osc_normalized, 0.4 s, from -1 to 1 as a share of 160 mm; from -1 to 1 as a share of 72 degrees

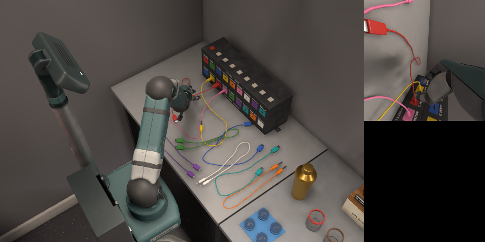R 556 445 89, 78 0 -62, 1 100 1, 16, tips 15 25 124, 15 69 126, 6 44 74. Base. Camera -115 -640 1497, 29 55 -78, 84 -54 -6

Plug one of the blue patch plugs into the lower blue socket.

[-0.209, -0.590, -0.076, 0.024, 0.133, -0.138, 0.62, 0.000, 0.000, 0.000, 0.000, 0.000, 0.000, 0.000, 0.000, 0.000, 0.000, 0.000, 0.000]
